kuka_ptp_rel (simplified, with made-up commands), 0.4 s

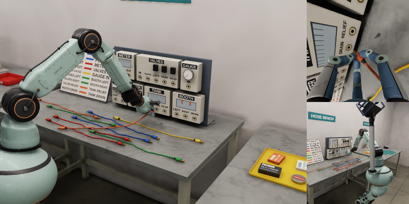R joints 21 40 101 -48 -28 -132, 645 -177 66, 78 3 -62, -61 24 -75, 9, tips 0 -11 146, 16 5 147, -9 2 144. Torso joints 256. Base. Camera -787 -1092 748, 79 50 -35, 53 -85 1

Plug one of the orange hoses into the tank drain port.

PTP_REL {A1 -0.15, A2 0.35, A3 -1.11, A4 -1.52, A5 0.63, A6 1.26}
GRIP(0.0)
